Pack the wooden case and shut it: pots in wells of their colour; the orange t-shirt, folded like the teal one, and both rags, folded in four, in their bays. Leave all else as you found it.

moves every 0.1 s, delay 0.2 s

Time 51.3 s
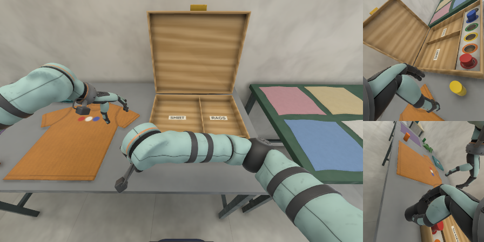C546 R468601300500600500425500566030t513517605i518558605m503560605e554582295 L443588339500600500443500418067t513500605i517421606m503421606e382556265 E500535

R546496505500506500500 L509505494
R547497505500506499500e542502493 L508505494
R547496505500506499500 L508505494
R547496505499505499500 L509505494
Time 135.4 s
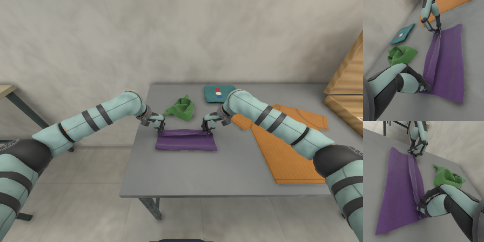C546 R533621345501597474427518566000t516540603i519552604m503540605e599578287 L477620344500597475433482428000t509455602i517466602m503447605e409575287 E500535

hold
Rt501521488i498488495m501491495 Lt506481489i498510494m500507497
Rt499504497i499497499m500504499 Lt504499498i501494502m500500499
Rt497483501i499508501m500516501 Lt503521502i501479503m500492500
Rt497475502i500511502m500525502 Lt503525503i501476503m501490501
Rt497473501i500512501m501522500 Lt504528503m501490501
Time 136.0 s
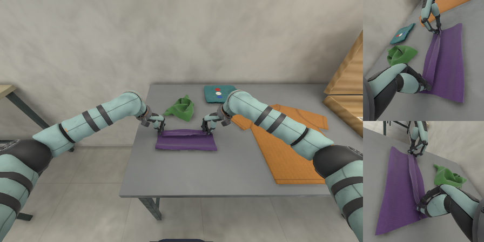C546 R533621345501597474427518566000t516540603i518552604m503540605e599578287 L477621344500597475433482428000t510455602i518464603m503447605e409575286 E500535

Rt499485501i500507501m500512499 Lt502519501i499485500m500495500
Rt500495500i500502500m500503499
Lt500504500
hold
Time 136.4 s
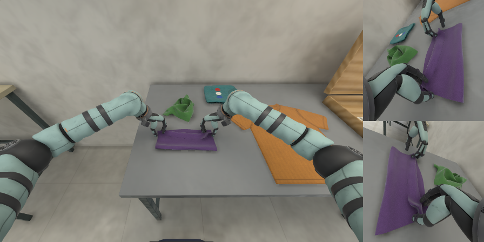C546 R533621345501597474427518566036t513515604i518563605m504563605e599578287 L477621344500597475433482428030t513481605i518441606m504437605e409575286 E500535

hold
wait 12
R501496499t500502500i500499500m500499500 L499496499t500495500i500504500m500504500
R501492499t500510499i500494499m500497499 L499492500
R501489500t500503500i500497500m500497500 L499489500t500498500i500501501m500502501
